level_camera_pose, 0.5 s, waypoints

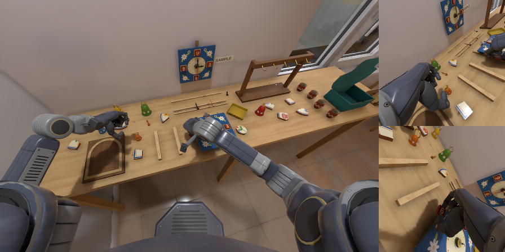R 18 593 360, 16 98 13, -64 0 77, 12, tips 17 28 107, 18 65 108, 6 45 64, -10 42 57, -22 42 52. L -270 498 329, 34 94 0, -16 6 -99, 20, tips 16 -23 106, 17 -71 107, 6 -44 74, -10 -41 66, -21 -39 59. Base. Head 0 55. Camera 1488, 0 82 57, 100 0 0
R504648340516598513436500577012t500500500i500500500m500500500r500500500l500500500 L433624332534594500484506401020t500500500i500500500m500500500r500500500l500500500 B500500500 E500500

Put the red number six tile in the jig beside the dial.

R529645333520598507465501594000t500504499i500496498 Lt500501501r500500499
